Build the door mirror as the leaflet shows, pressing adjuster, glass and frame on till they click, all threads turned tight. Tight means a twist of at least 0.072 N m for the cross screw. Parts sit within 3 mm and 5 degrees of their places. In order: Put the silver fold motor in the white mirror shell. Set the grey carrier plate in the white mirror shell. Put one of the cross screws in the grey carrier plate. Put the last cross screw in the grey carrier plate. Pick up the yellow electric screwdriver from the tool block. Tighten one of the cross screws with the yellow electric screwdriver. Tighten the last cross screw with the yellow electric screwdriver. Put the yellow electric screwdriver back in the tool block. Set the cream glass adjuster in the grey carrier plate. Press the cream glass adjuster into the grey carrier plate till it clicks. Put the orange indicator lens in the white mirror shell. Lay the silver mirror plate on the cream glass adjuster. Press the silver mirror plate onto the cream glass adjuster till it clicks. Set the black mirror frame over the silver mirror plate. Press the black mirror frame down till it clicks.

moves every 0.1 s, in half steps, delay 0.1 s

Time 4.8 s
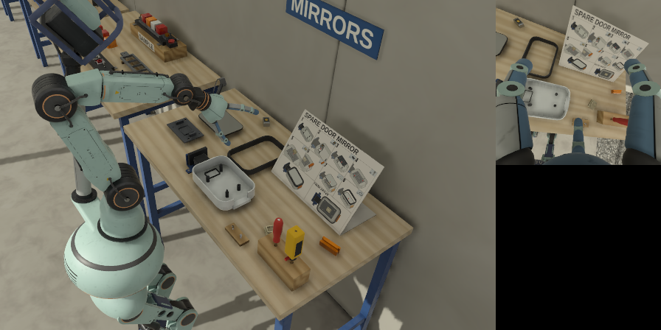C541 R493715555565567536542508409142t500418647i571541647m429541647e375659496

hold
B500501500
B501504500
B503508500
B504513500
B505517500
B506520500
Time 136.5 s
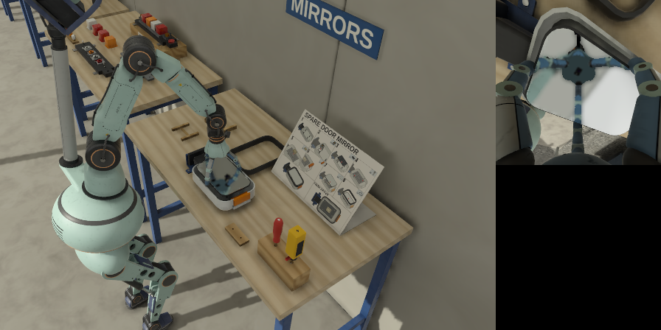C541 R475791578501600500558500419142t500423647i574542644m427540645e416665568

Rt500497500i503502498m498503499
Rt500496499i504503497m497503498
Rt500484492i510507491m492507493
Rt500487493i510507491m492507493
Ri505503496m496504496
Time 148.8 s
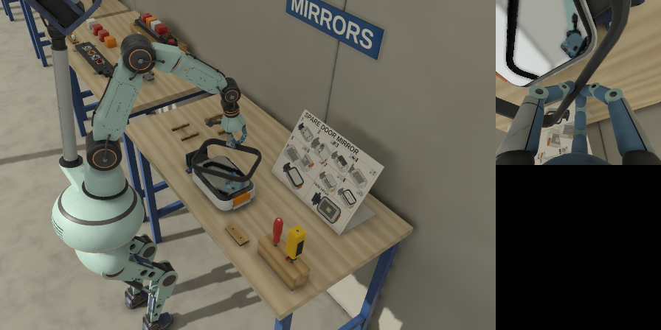C541 R493772594509600504545493589006t500486646i505508644m495508643e415665571

R521518458497550510500
R521520462497548510500
R516524468497540508500
R511528475497528506500
R506524487498516502500
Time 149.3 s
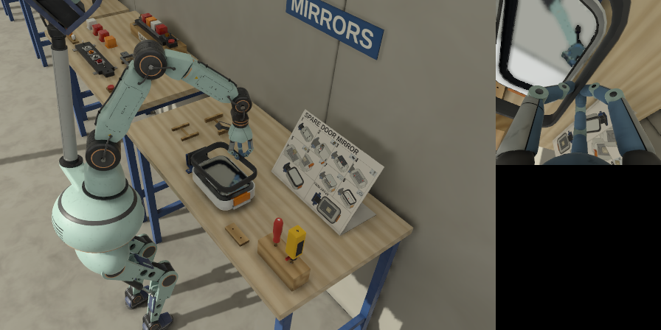C541 R498778584501600500578499562006t500486646i505508644m495508643e424669570

R502518496
R500508500
R500504500
hold
hold
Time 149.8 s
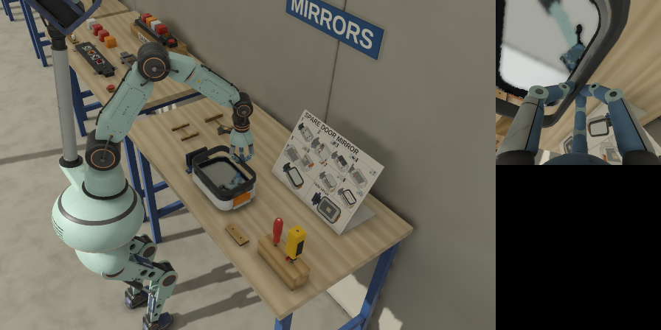C541 R498781583501600499581500558006t500486646i505508644m495508643e427671570

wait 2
R498510500502502502500
R498518500502502500500
R498518498
R498512500
R498506500502500500500
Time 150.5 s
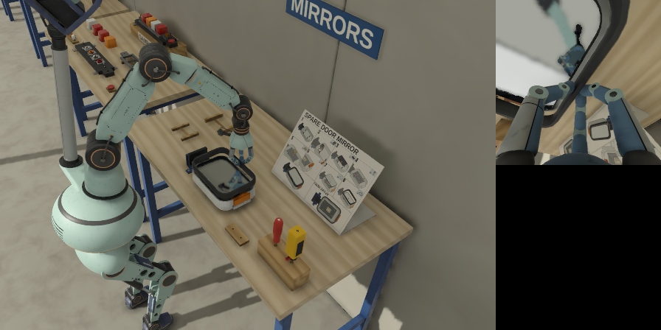C541 R498784582501600500582499558006t500486646i505508644m495508643e428671570

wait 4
R500500500
hold
hold
R500500500
R500502500
R500504500498500500500
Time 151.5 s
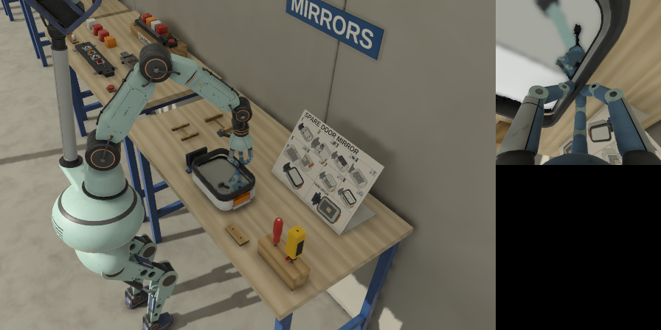C541 R498785582501600501582499558006t500486646i505508644m495508643e428672570

R502504500
R502504500
R500506500
R498506500
R498506500
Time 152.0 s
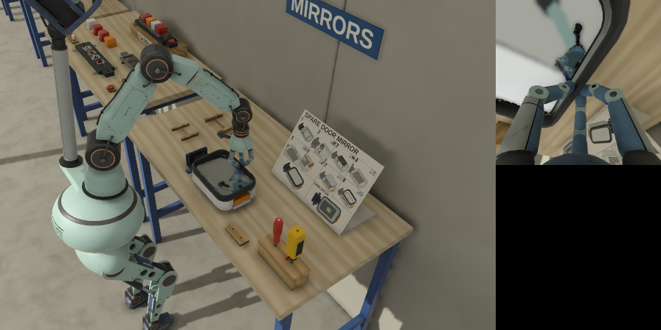C541 R498787582501600500582499558006t500486646i505508644m495508643e429672570

R498504500
R498504500
R498504500
hold
hold
Rt500527483i475482477m524482478
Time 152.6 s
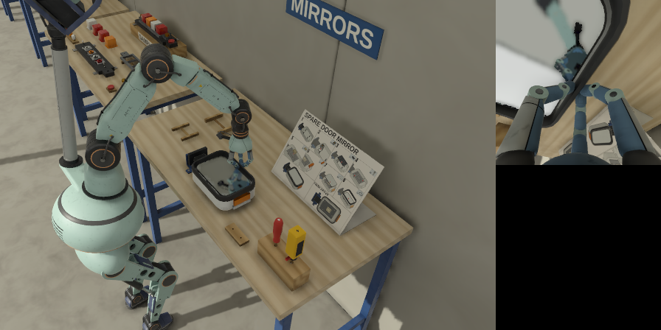C541 R498788582501600500582499558006t500486646i505508644m495508643e429672570

Rt500513492i489490490m510490491
R500500500t500496499i508501500m492501501
Rt500490501i515505503m485505503
Rt500489501i517505503m483506504
Rt500488502i517504504m483505504
Rt500489502i507502501m493501501
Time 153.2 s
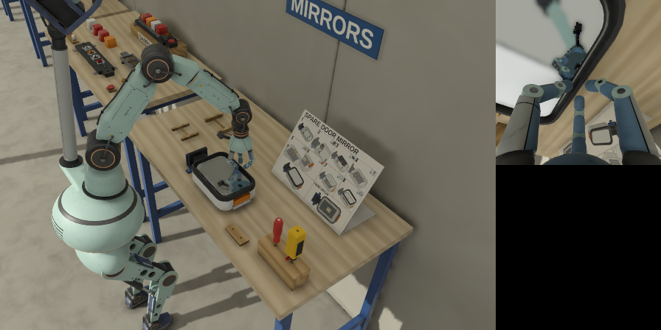C541 R498787582501600500582499558027t500480645i519512646m481512646e429672570

Rt500492502i501500500m499499500
Rt500494502i497499500
R500500498m502499500
R498492498
R498478500
R500476500t500502500
